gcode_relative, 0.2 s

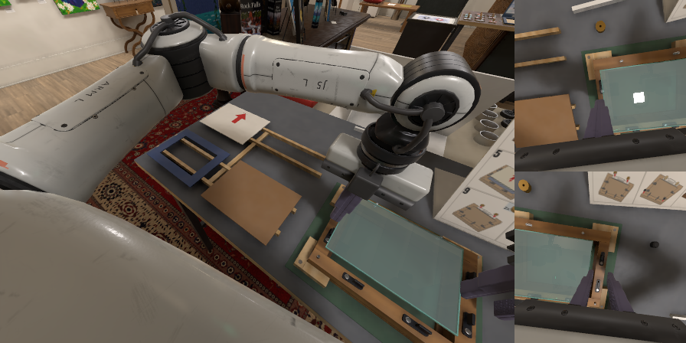R 327 -271 69, 0 -2 -100, -20 -98 2, 33. L 377 -36 68, -1 2 -100, -20 -98 -2, 0. Base. Camera 139 34 422, 58 28 -77, 44 -90 0

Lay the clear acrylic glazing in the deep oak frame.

T1 G91 G1 X-0.6 Y-0.5 Z-3.2 A0.1 B0.4 C0.0 S34.0
T2 G91 G1 X-1.3 Y0.1 Z-0.1 A0.3 B0.3 C0.1 S0.2
